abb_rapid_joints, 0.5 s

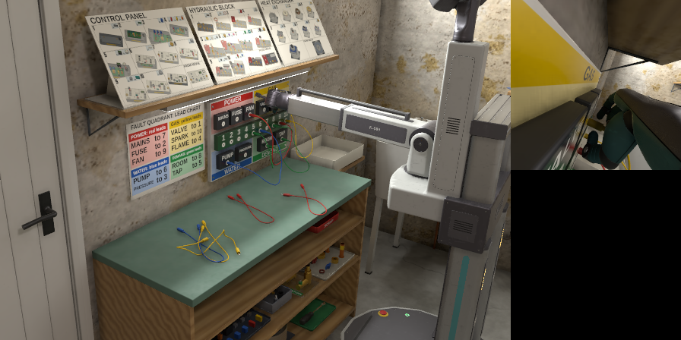R joints 6 92 237 -69 -71 103, 842 -267 317, 37 -49 -79, -8 -86 50, 8, tips 17 28 105, 18 68 105, 7 33 81, -8 30 74, -18 31 66. Torso joints 688. Base. Camera -425 2015 1027, 48 -79 -37, -85 -53 2
MoveAbsJ [6.0,92.1,237.1,-68.9,-70.7,102.9], vmax, fine, tool0;
g_MoveTo 7.6;
Set_thumb [17.2,28.1,104.5];
Set_index [17.7,68.0,105.3];
Set_middle [6.9,33.4,80.7];
Set_ring [-8.2,29.8,74.5];
Set_little [-17.7,30.9,65.7];
Set_torso [687.6];
Set_base [0.0,0.0,0.0];

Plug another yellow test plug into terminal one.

MoveAbsJ [4.0,94.1,185.8,-66.9,-70.9,99.0], vmax, fine, tool0;
g_MoveTo 19.8;
Set_thumb [17.0,20.6,105.5];
Set_index [16.6,74.9,105.3];
Set_middle [6.0,36.7,86.7];
Set_ring [-9.1,31.6,77.7];
Set_little [-17.9,32.2,70.3];
